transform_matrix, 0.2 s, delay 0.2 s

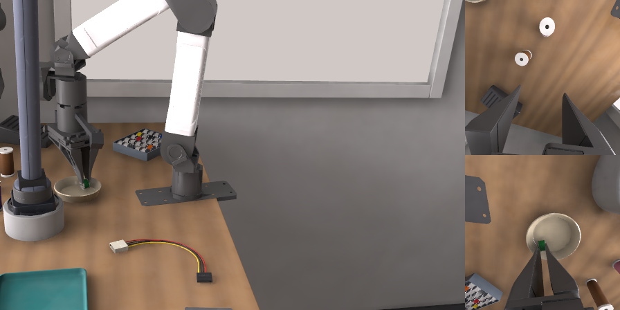R 118 -106 831, 2 0 -100, -31 95 -1, 11. L 259 88 921, 2 -1 -100, -4 100 -1, 75. Camera -983 59 1367, 84 -37 -40, -37 -93 7
right matrix: -0.949 -0.314 0.021 0.118 -0.314 0.949 -0.004 -0.106 -0.019 -0.011 -1.000 0.831; gripper: 0.011
left matrix: -0.999 -0.035 0.021 0.259 -0.035 0.999 -0.009 0.088 -0.021 -0.010 -1.000 0.921; gripper: 0.075

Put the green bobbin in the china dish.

right matrix: -0.948 -0.317 0.020 0.118 -0.317 0.949 -0.005 -0.107 -0.017 -0.011 -1.000 0.830; gripper: 0.018
left matrix: -0.999 -0.035 0.021 0.259 -0.035 0.999 -0.011 0.088 -0.021 -0.011 -1.000 0.921
